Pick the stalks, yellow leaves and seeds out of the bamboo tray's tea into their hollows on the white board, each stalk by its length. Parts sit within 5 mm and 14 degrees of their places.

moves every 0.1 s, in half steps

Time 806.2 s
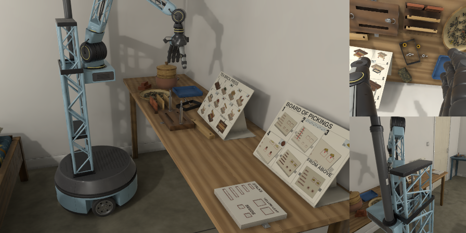C524 R506623725500600500462500592152t500408676i530590678m500590678r470590678e405499739

hold
R501500502
hold
B500500499
B500500498
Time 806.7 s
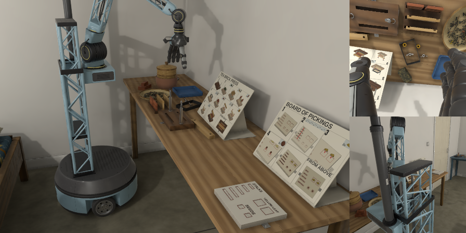C524 R506623725500600500462500592152t500408676i530590678m500590678r470590678e405499739

R501500502 B500500497
R501500504 B500500496
R502498506500498500500 B500500496
R502498506 B500500495
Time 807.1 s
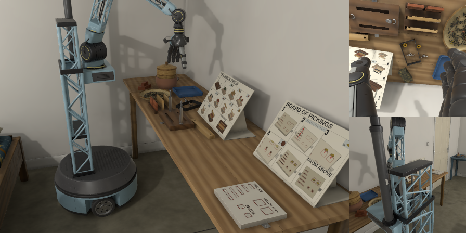C524 R506622724500600500462500593152t500408676i530590678m500590678r470590678e405499739

R502500508500498500500 B500500495
R501500510 B500500494
R501500512500498500500 B500500494
R501500512 B500500493
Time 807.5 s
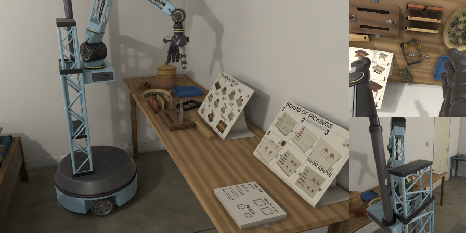C524 R506622723500600500463500593152t500408676i530590678m500590678r470590678e405499738

R503500512500498500500 B500500492
R504500513500496500500 B500500491
R504500515 B500500491
R503500520500496500500 B500500491
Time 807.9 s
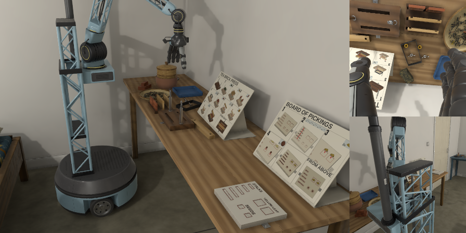C524 R506623722500600500463500593152t500408676i530590678m500590678r470590678e405499738

R503500520 B500500490
R504498522500496500500 B500500489
R504498522500496500500 B500500489
R504500524500496500500 B500500488
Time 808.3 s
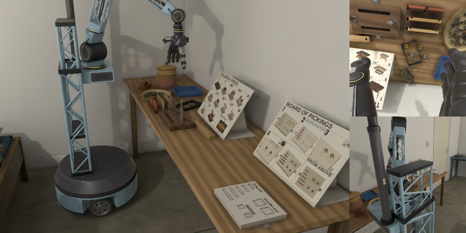C524 R505622722500600499463501593152t500408676i530590678m500590678r470590678e405499737

R504500524500496500500 B500500487
R506500523500496500500 B500500487
R507500525500494500500 B500500487
R506500529 B500500486
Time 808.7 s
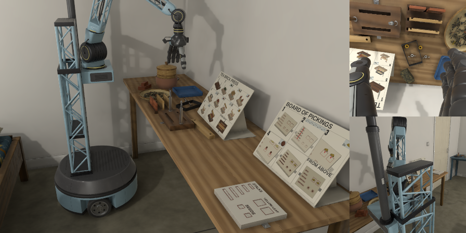C524 R505622721500600499463501593152t500408676i530590678m500590678r470590678e405499736

R506500529502496499500 B500500485
R506500529502494499500 B500500485
R506500529500494500500 B500500484
R507500533500494500500 B500500484
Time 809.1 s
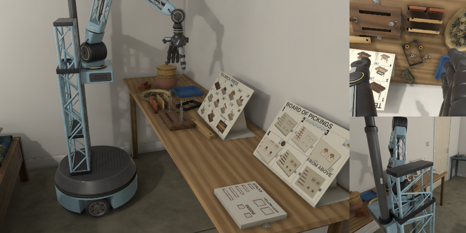C524 R505623720500600500464501593152t500408676i530590678m500590678r470590678e405499735

R508500535500494500500 B500500483
R507500533500494500500 B500500483
R507500533500494500500 B500500482
R508498537500492500500 B500500482
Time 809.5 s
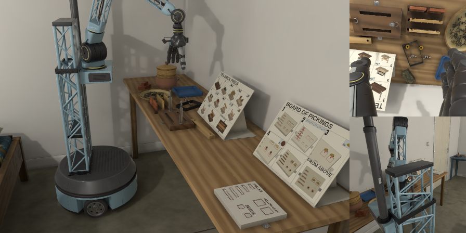C524 R505623720500600499465501594152t500408676i530590678m500590678r470590678e404498734

R509500539500492500500 B500500481
R509500539500492500500 B500500481
R509500539500494500500 B500500480
R509498541500492500500 B500500480
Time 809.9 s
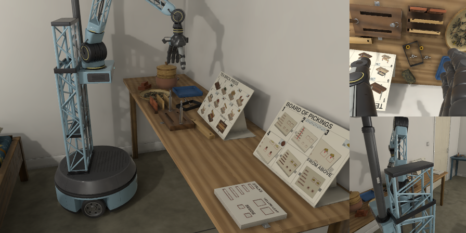C524 R505622719500600499465501594152t500408676i530590678m500590678r470590678e404498733

R509500541502492499500 B500500479
R510500543502492499500 B500500479
R510500543500492500500 B500500479
R510500545500492500500 B500500478
